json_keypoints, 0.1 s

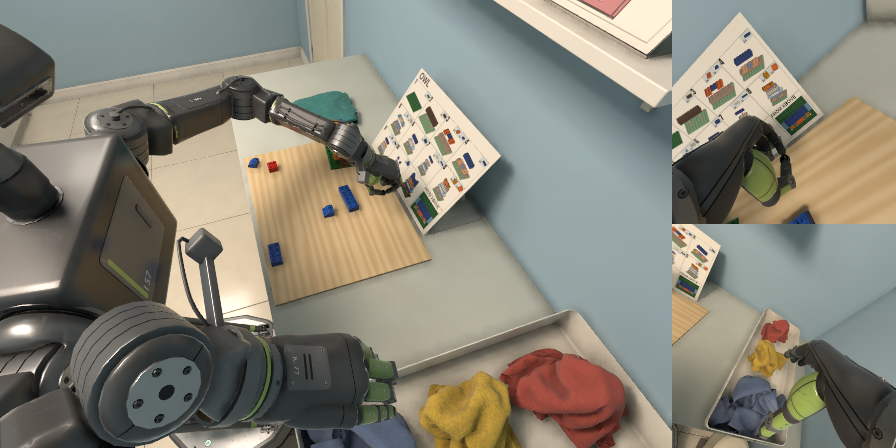R 370 -262 414, 0 0 -100, 100 0 0, 96, tips 15 -12 123, 21 106 124, 4 106 125, -13 107 122, -28 104 102. L 590 257 108, 1 0 -100, -100 -5 -1, 4, tips 18 -33 107, 18 -58 108, 7 -44 67, -10 -42 59, -21 -41 54. Base. Camera 377 -349 820, 7 59 -80, 99 -16 -3
{"right": {"points": [370.5, -262.1, 533.9, 312.3, -261.8, 413.9, 428.3, -261.8, 413.8], "thumb": [14.9, -12.0, 123.1], "index": [21.1, 105.6, 124.2], "middle": [3.9, 106.3, 125.3], "ring": [-12.5, 106.7, 121.6], "little": [-28.2, 104.4, 102.2]}, "left": {"points": [588.9, 257.1, 228.1, 578.0, 256.0, 108.0, 601.8, 257.2, 108.2], "thumb": [17.9, -32.5, 106.8], "index": [18.4, -58.5, 108.3], "middle": [6.6, -44.1, 66.7], "ring": [-9.6, -41.8, 59.1], "little": [-21.5, -40.7, 53.7]}, "base": [0.0, 0.0, 0.000]}

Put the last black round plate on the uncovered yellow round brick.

{"right": {"points": [370.5, -261.9, 533.8, 312.3, -261.9, 413.9, 428.3, -261.8, 413.7]}, "left": {"points": [574.0, 307.7, 242.5, 564.4, 305.3, 122.5, 584.7, 308.6, 122.5], "thumb": [17.9, -36.1, 104.9], "index": [18.9, -54.5, 105.8], "middle": [6.6, -44.5, 65.8], "ring": [-10.1, -42.3, 57.9], "little": [-21.3, -41.1, 52.4]}, "base": [0.0, -0.1, 0.000]}
